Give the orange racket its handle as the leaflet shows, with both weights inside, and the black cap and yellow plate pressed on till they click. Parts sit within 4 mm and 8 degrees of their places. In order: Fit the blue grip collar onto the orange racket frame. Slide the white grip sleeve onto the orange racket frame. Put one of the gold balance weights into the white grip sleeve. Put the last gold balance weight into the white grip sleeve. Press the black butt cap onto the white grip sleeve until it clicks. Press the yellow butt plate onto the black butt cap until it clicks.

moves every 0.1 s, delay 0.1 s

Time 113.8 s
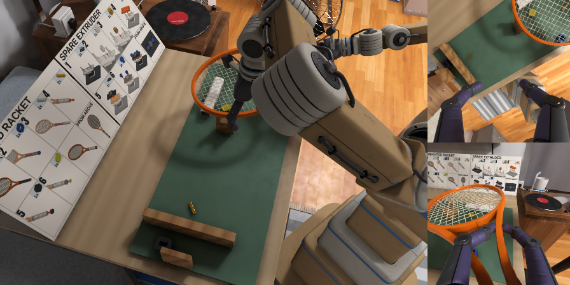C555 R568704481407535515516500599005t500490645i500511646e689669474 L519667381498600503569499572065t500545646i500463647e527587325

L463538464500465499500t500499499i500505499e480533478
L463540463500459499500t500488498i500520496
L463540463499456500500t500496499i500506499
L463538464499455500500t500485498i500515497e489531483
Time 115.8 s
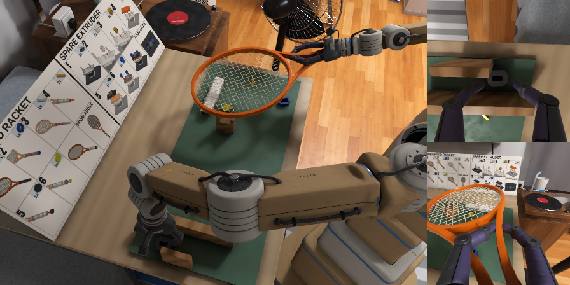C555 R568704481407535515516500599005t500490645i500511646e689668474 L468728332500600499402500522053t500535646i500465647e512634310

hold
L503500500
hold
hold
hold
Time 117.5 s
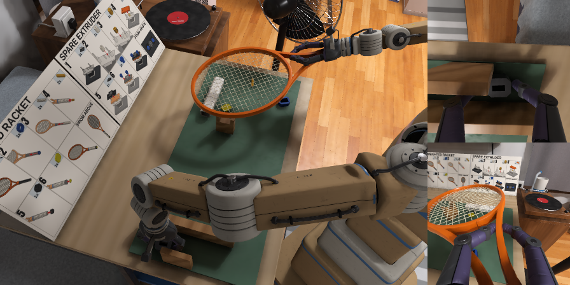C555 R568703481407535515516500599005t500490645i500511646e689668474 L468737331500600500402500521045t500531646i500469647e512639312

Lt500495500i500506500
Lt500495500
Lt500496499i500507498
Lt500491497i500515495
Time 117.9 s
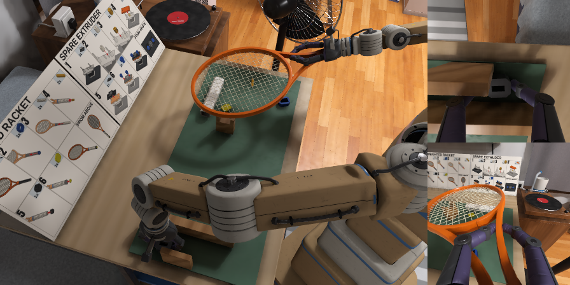C555 R568703481407535515516500599005t500490645i500511646e689668474 L468737331500600500402500521040t500527647i500471647e512639312

L501499500t500487495i500521493
L502494500
L502486502t500486496i500520494
L504475506500502500500
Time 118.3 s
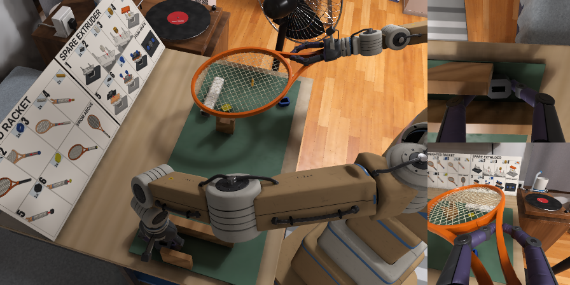C555 R568704481407535515516500599005t500490645i500511646e689668474 L468736331500600500402500521037t500526646i500473646e512638311

L509466511500505500500
L519464522500514500500
L529468533500524500500
L536476541499531499500
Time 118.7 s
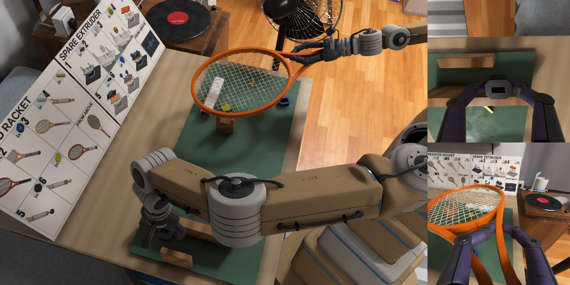C555 R568703481407535515516500599005t500490645i500511646e689668474 L471723336499600501405499530035t500526646i500474646e512632307

L539483545499534499500
L541491548499535499500e497487525
L543497548500535499500e497490529
L544500548500535499500e498492534
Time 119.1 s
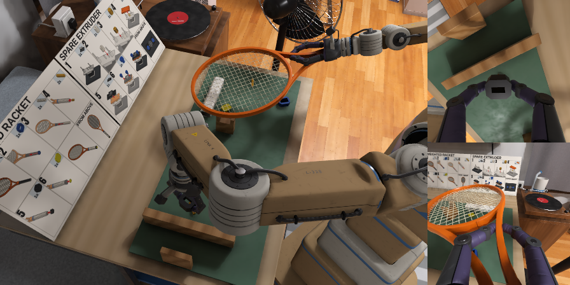C555 R568704481407535515516500599005t500490645i500512646e689669474 L486716355500600500428500570035t500526646i500474646e512627312

L544501549500535499500e500491541
L542502548500534499500
L541503548501532499500
L541510546501528500500
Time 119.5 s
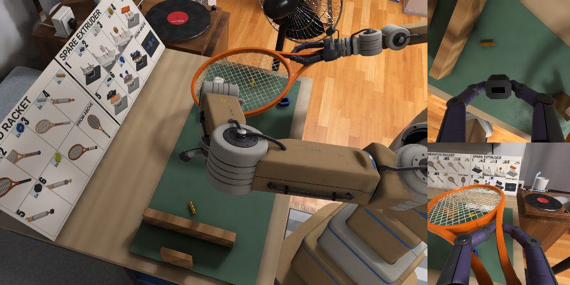C555 R568703481407535515516500599005t500490645i500512646e689669474 L503716375500600499471501596035t500526646i500474646e511624328

L539519542501523500500
L534529538501515500500
L530535534500510499500
L522533524500505500500
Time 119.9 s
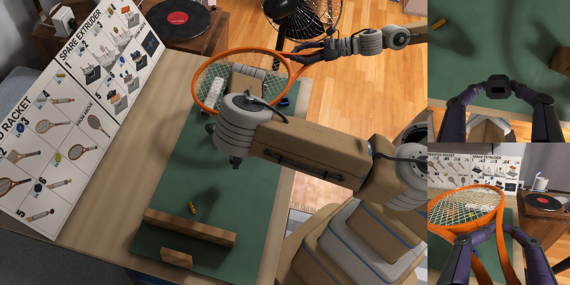C555 R568703481407535515516500599005t500490645i500511646e689669474 L519723394500600500505500600035t500526646i500474646e515628347

L514528515501503500500
L507522507
L503516502t500490497i500515496
L500508499t500497499i500505499
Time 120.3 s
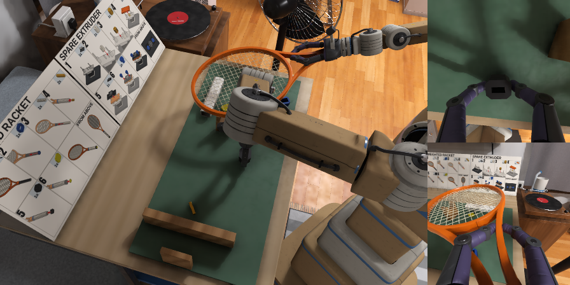C555 R568703481407535515516500599005t500490645i500511646e689669474 L526735402501600499511501599035t500526646i500474646e520636357

L500503499t500501500i500499500
Lt500503500i500497500
Lt500505500i500495500
Lt500508500i500493500
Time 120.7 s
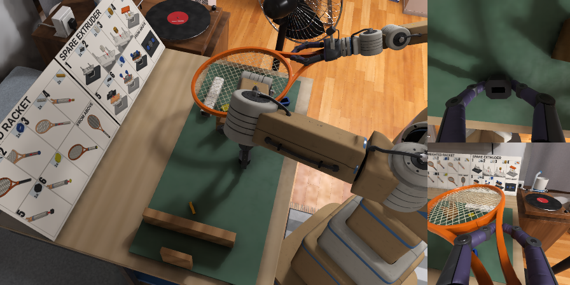C555 R568703481407535515516500599005t500490645i500511646e689669474 L526737402501600500511500599040t500528646i500472646e520637358

Lt500506500
Li500497500
hold
L501500499
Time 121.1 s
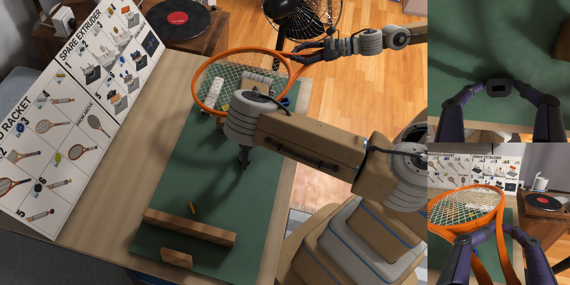C555 R568703481407535515516500599005t500490645i500511646e689669474 L526737402501600500511500599053t500535646i500466646e520637358

L501499499
hold
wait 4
L500501498
hold
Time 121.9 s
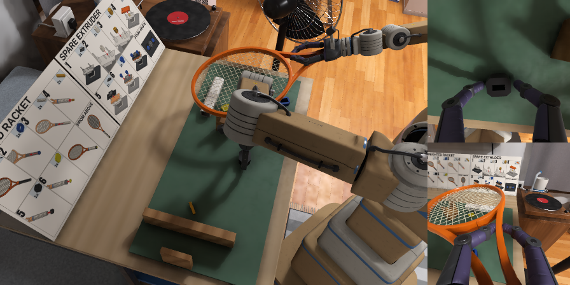C555 R568703481407535515516500599005t500490645i500511646e689669474 L526736402501600500511500599053t500535646i500466646e520637357

L500501498
hold
hold
L501494499
L500486499
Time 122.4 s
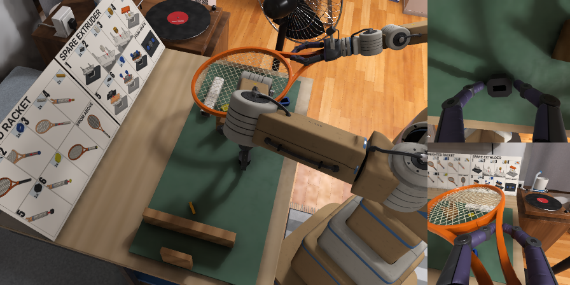C555 R568703481407535515516500599005t500490645i500511646e689669474 L525736401501600500511500599053t500535646i500466646e519637357

L499482500
L498484500
L498489501
L498494501
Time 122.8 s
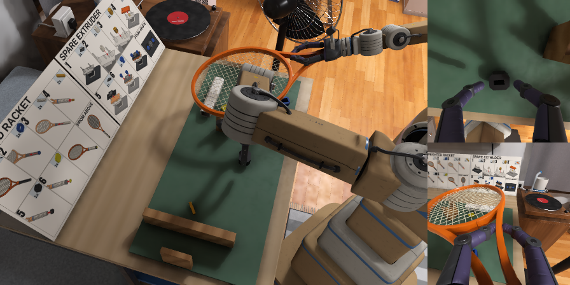C555 R568703481407535515516500599005t500490645i500511646e689669474 L525729402500600500511500599053t500535646i500466646e519633356

hold
hold
R501500499
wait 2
Lt500506502i500494502
Lt500515503i500481503
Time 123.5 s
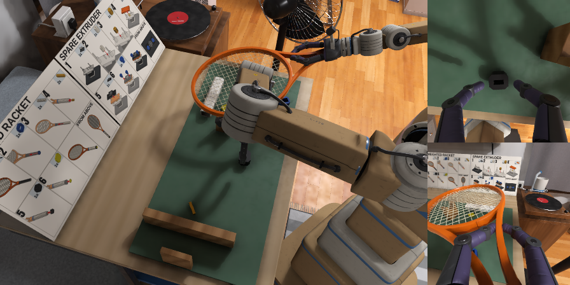C555 R568704481407535515516500599005t500490645i500511646e689669474 L524728402501600500511500599053t500535646i500466646e519632356

Lt500531502i500469502
Lt500530499i500467498
Lt500524497
Lt500511497
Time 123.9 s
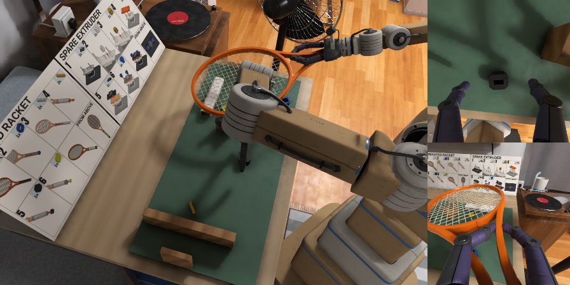C555 R568704481407535515516500599005t500490645i500511646e689669474 L524728402501600500511500599118t500567648i500433648e519632356

hold
hold
hold
L493502493500490500500t500495500i500506500
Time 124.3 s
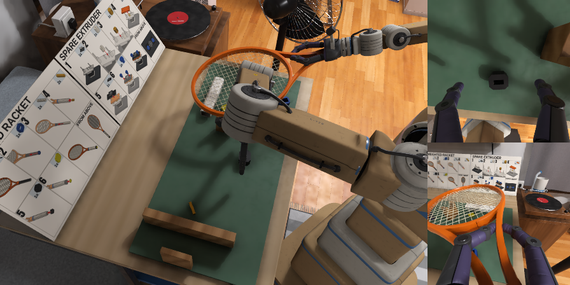C555 R568704481407535515516500599005t500490645i500511646e689669474 L524728402501600500511500599126t500574646i500427647e519632356

L485504487500479500500t500487500i500512500
L479505482500470500500t500487500i500512500
L476506479500464501500t500490500i500511500
L474506478500461501500t500493500i500511500e492503483
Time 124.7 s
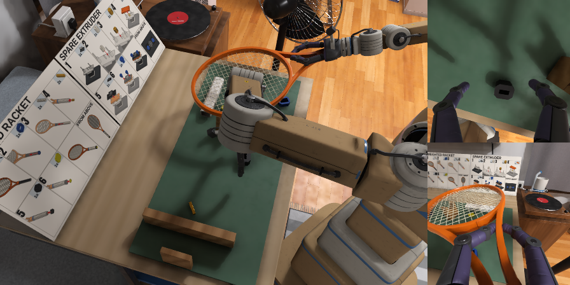C555 R568704481407535515516500599005t500490645i500511646e689669474 L517730397501600500478500598106t500562646i500439647e517633351

L473506478500461500500t500495500i500511500
L473506478500461500500t500495500i500511500
L475506479500463500500t500494500i500511497
L474506479500462501500t500493500i500511493
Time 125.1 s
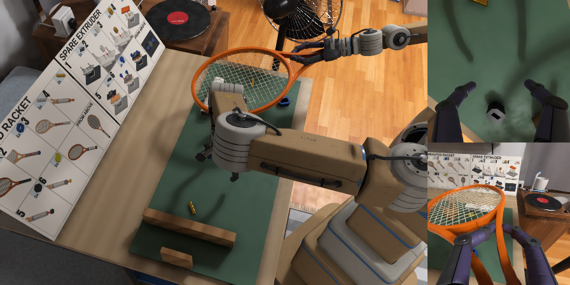C555 R568703481407535515516500599005t500490645i500511646e689669474 L506732388500600500429500571087t500555646i500452647e513636343

L474506478500462501500t500492500i500513487
L474506478500462501500t500492498i500512487
L475506478500462500500t500492495i500511491
L474506478500462500500t500492492i500510496
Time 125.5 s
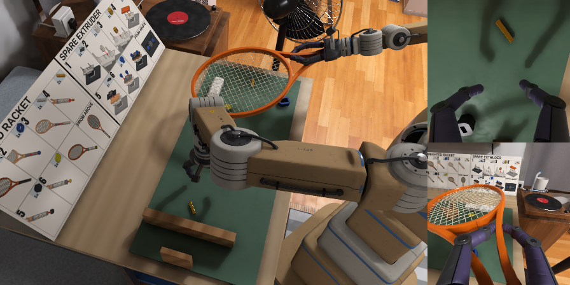C555 R568703481407535515516500599005t500490645i500511646e689669474 L495734379500600500403500523060t500545645i500468633e512639336

L474506479500463500500t500490489i500509499
L477505481500466501500t500489489i500508499
L482504485500473501500t500491492i500506499
L489503489500481501500t500493496i500506499
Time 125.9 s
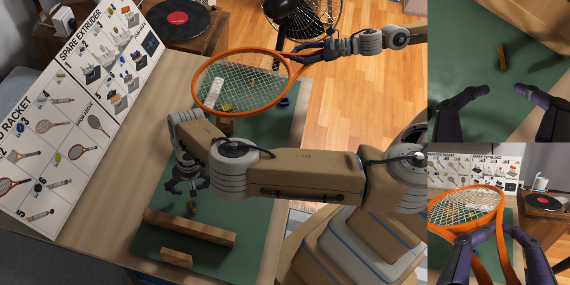C555 R568703481407535515516500599005t500490645i500511646e689669474 L483737370500600500405500468035t500530631i500479631e512643331

L494502494500489500500t500495499i500504500
L498501497t500495500
L500500499500499501500t500492500
Lt500494500
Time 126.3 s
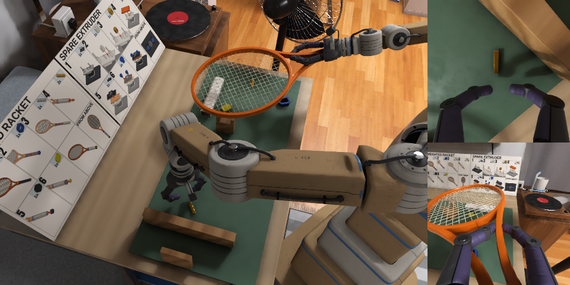C555 R568704481407535515516500599005t500490645i500511646e689669474 L481737368501600500409501458025t500524630i500483631e512644331

Lt500496500
Lt500501500i500501500
Lt500499499i500505498
Lt500498500i500500499
Li500499500
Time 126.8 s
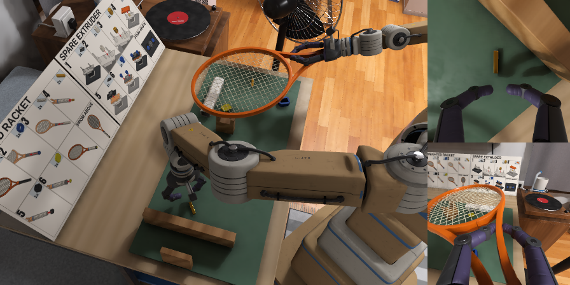C555 R568704481407535515516500599005t500490645i500511646e689669474 L481737368500600500409500458020t500520630i500484630e512643331

L503500500
hold
hold
hold
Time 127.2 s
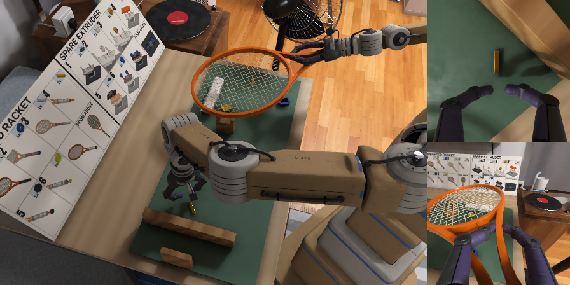C555 R568704481407535515516500599005t500490645i500511646e689669474 L481737369500600500409500458018t500518630i500483630e512643331

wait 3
L506500491500502500500
L510501484500504500500
L510505483500503500500
L508509488500502499500
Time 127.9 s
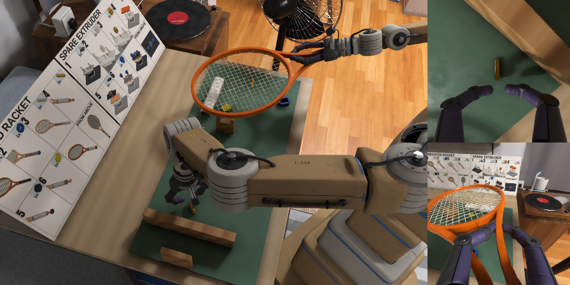C555 R568703481407535515516500599005t500490645i500511646e689669474 L484737365500600500408500461018t500518630i500483630e511643326

L504513494e501500502
L502514499500501500500e501503507
L501510500
hold
